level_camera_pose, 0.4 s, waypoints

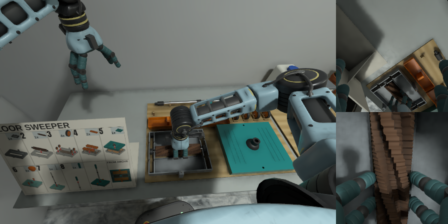R 46 579 246, 2 100 0, 8 0 -100, 39, tips 19 -27 130, 19 28 131, -19 28 131, -19 -27 131. L -227 282 385, 0 100 0, 57 0 82, 112, tips 19 66 131, 19 -66 131, -19 -66 131, -19 66 131. Base. Camera 622, 0 79 61, 100 0 0
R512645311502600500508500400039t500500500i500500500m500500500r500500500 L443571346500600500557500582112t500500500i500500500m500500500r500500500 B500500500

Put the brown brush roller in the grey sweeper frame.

R512643311502600500508500400048t500496500i500505500m500505500r500496500
